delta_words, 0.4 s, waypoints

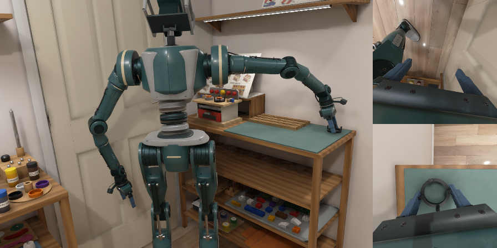R 755 499 1495, 28 95 -17, -56 1 -83, 69. L -383 873 1505, 16 98 12, -62 0 79, 110. Base. Camera 1387, -2 28 96, 100 6 0

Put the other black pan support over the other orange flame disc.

R left 92 up 73 away 63 tipaway 3 ccw 22 tipleft 8 close 10 L right 0 B500500500
